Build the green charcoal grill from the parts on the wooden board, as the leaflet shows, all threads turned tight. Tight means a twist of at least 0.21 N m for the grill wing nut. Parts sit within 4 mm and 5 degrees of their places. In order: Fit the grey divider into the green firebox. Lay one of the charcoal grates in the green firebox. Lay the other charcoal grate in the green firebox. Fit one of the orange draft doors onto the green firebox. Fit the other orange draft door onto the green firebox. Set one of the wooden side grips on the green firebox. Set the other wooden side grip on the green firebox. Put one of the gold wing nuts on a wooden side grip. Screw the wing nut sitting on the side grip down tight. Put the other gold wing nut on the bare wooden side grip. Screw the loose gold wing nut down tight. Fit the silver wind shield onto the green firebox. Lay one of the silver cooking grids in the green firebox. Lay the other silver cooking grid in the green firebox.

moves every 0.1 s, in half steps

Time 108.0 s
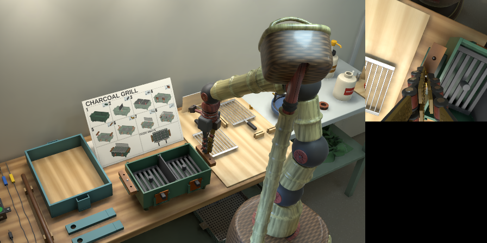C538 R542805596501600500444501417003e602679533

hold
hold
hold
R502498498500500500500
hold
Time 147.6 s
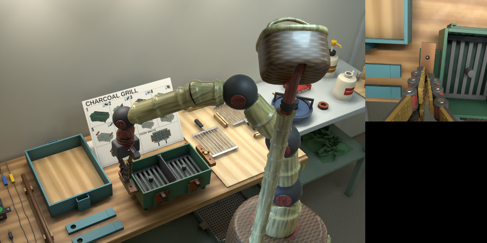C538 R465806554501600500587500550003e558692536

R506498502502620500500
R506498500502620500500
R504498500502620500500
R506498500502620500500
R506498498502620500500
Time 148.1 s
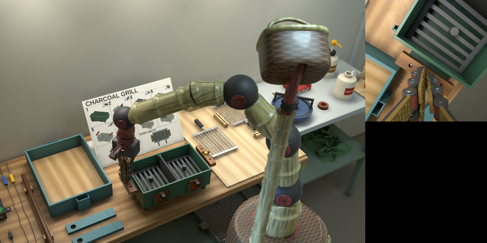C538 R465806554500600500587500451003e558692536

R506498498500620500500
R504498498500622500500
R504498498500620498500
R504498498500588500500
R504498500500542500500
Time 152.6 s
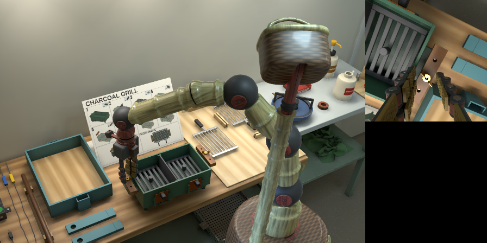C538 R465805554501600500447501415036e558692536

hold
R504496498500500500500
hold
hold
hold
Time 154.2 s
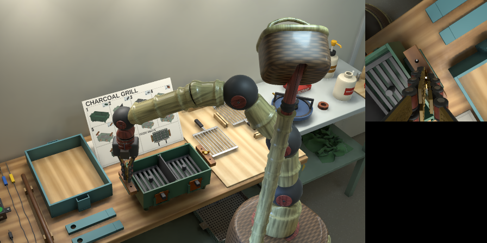C538 R465806553501600500401501510003e558692536

R504498502502628500500
R506498502502628500500
R506498502502628500500
R506498502500628498500
R506498502500628498500
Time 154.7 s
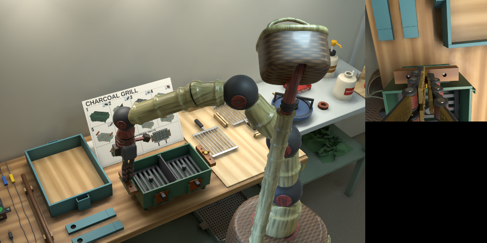C538 R465806554500600500463500593003e558692536

R506498500500628498500
R506498500502628498500
R506498500502628498500
R506498500500630500500
R506498500500630500500
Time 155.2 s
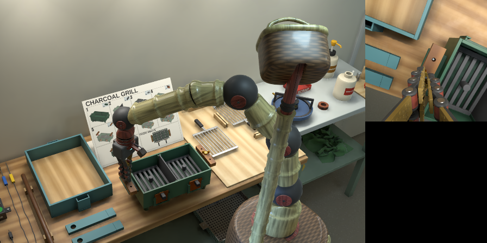C538 R465806554500600501566499575003e558692536

R506498498500628500500
R506498498500628498500
R506498498500628500500
R504498498500628500500
R504498498500626500500
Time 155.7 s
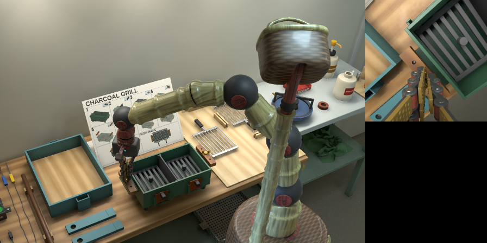C538 R465806554500600500597500475003e558692536

R504498498500626500500
R504498498500626500500
R502498498500628500500
R502498498500626500530
R502498500502592500500
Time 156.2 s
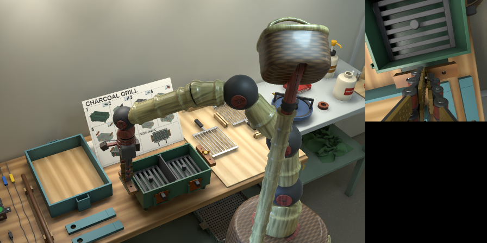C538 R465806554501600500522500402003e558692536

R502498500502544500500
R502498500500512500500
hold
hold
hold
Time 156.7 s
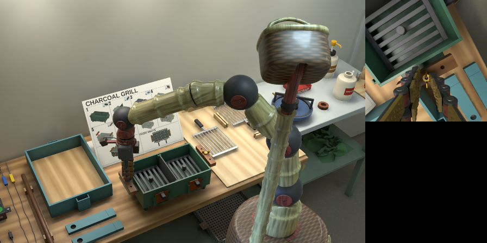C538 R465806554501600500502500400025e558692536

hold
hold
hold
R504494500500450502500
R502492500500402502500
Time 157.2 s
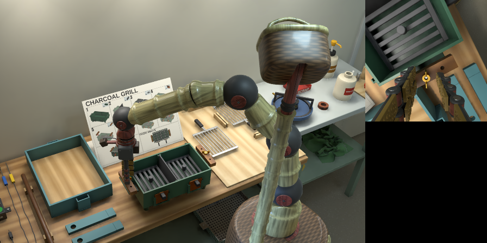C538 R465806554500600500513500401036e558692536

R502492500500376500500
R502494500500374500500
R502498500500372500500
R504498500500372500500
R504496500500374500500
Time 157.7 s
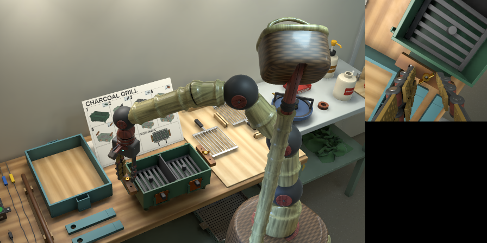C538 R465806554500600500594500465036e558692536

R504496498500374500500
R502496500500374500500
R502496500500372500500
R502496500500374500500
R504496500500374500500
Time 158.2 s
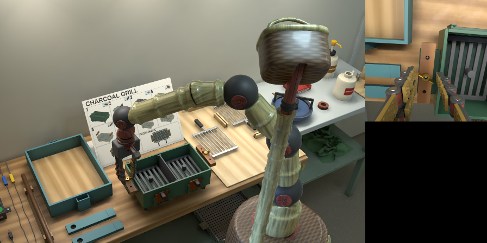C538 R465805554500600500574500568036e558692536

R504496500500374500500
R504496500500372500500
R502496498500372500500
R502498498500374500500
R502498500500374500500
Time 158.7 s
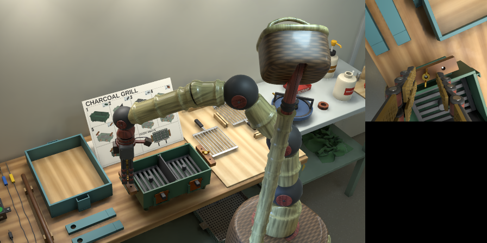C538 R465805554500600500473500596036e558692536

R504496500500374502500
R504496500500374502500
R504496500500374500500
R502496500502372500500
R502496500500372500500
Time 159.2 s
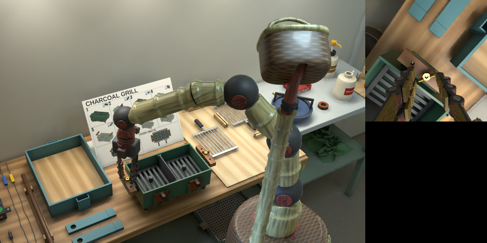C538 R465805554500600500402500520036e558692536

R502496498500374500500
R504496500500374500500
R502496498500374500500
R504496500500382500464
R502496500500422502500
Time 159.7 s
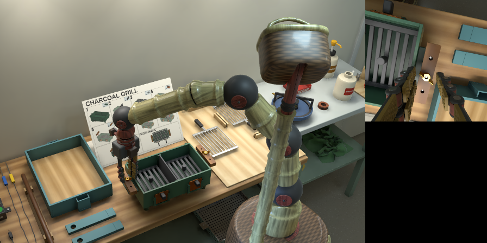C538 R465805554501600500436501423036e558692536

R504496500500466502500
hold
hold
hold
hold
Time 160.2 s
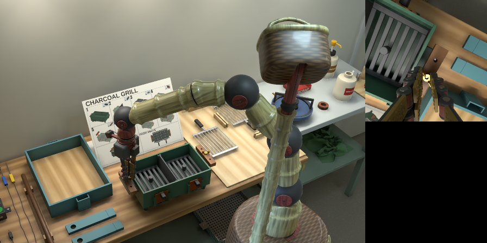C538 R465805554500600500448500414010e559692536

hold
hold
hold
R502496500500508500500
R502496500500548500500
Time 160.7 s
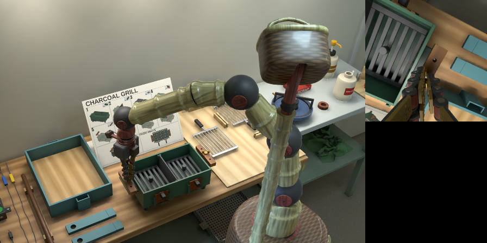C538 R465806554500600500447500415003e559692536

R502496500500594500500
R502496502500622500500
R502496502500626500500
R504496502500626500500
R504496502500628500500
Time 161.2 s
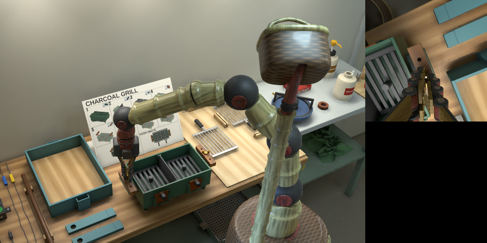C538 R465806554500600500400500494003e559692536

R504496502500628500500
R504496502500628500500
R504496502500626500500
R504496502500626500500
R504496502500626500500
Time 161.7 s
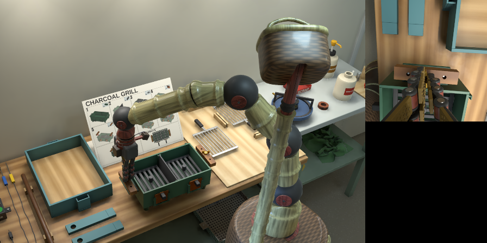C538 R465806554500600500449500586003e558692536

R506496500500628500500
R506496500500628500500
R506496500500628500500
R506496500500626500500
R506496500500626500500
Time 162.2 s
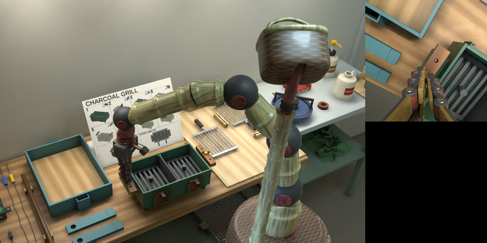C538 R465806554500600500554500584003e559692536

R504496500500628500500
R504496500500628500500
R504496500500626500500
R504496500500626500500
R504496500500628500500
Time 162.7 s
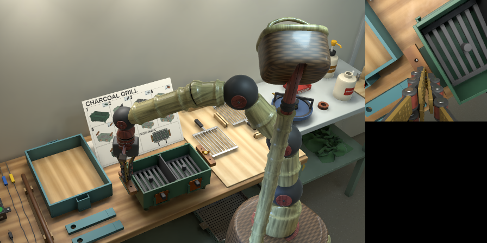C538 R465806554500600500600500491003e558692536

R504496500500628500500
R504496500500628502500
R504496500500626502500
R502496500500626500500
R502496500500618500530
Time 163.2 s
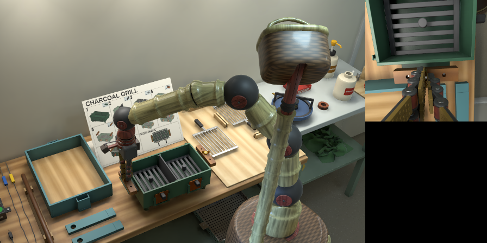C538 R465806554500600500537500407003e558692536

R502496500500578500500
R502496500500534500500
hold
hold
hold
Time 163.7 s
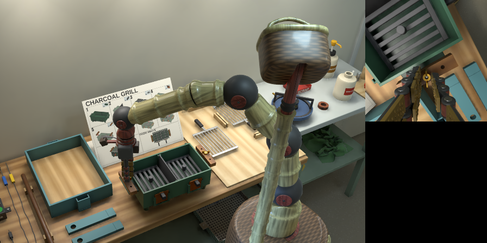C538 R465806554500600500502500400023e558692536

hold
hold
hold
hold
R504498500502450502500
R504498500502402502500
